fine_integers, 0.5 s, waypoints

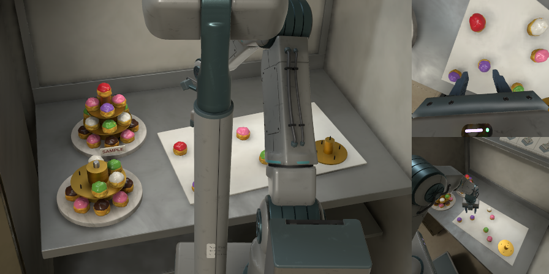R 530 146 97, 0 0 -100, 79 -62 0, 53. Camera -719 163 1068, 79 0 -61, 0 -100 1
52989,14608,9668,-28237,-13753,0,5250

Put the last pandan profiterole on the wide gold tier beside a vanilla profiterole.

56261,-1047,6335,-27925,-14432,78,5250
